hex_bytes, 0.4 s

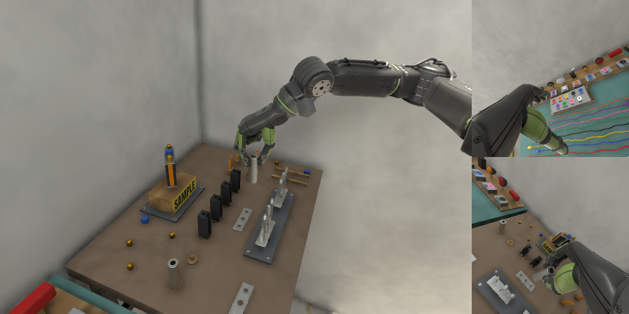R 52 336 541, 0 100 0, -99 0 12, 12, tips 15 32 124, 25 59 126, 7 60 125, -10 43 56, -22 42 51. L -135 165 -165, 0 100 0, 99 0 -14, 96, tips 15 12 123, 21 -106 124, 4 -106 125, -13 -107 122, -28 -104 102. Base. Camera 547, 2 52 85, 100 -3 0

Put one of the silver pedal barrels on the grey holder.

4CE51D7EA800800800FEE8008008008008008008008008008008008008008008008048017FF800800800000800800800800800800800800800800800800800800800800800800
